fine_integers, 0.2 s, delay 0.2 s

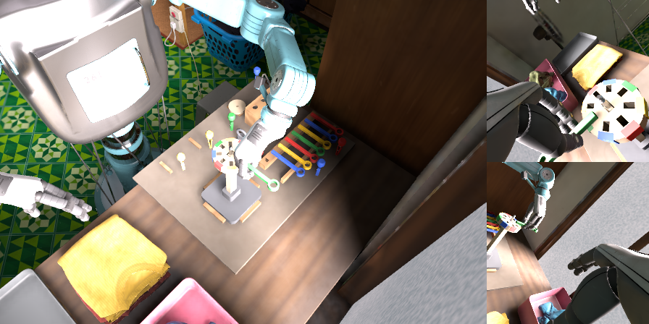R 447 -282 353, 26 22 -94, 72 61 34, 96, tips 15 -12 123, 21 106 124, 4 106 125. L 574 86 253, 2 3 -100, -8 100 3, 7, tips 15 -34 125, 21 -57 126, 4 -56 126. Base. Camera 879 -238 991, -37 37 -85, 68 73 2
44733,-28236,35288,12467,26812,4690,9600,1504,-1202,12308,2120,10564,12425,408,10634,12532,57424,8572,25316,-1198,31200,461,719,1540,-3431,12475,2065,-5676,12620,426,-5625,12582,0,0,0

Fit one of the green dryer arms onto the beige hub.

44741,-28245,35311,12465,26810,4687,9600,1500,-1198,12309,2123,10560,12426,403,10630,12534,57411,8562,25312,-1195,31196,461,1543,1529,-3000,12468,2064,-6222,12568,426,-6219,12556,1,0,1
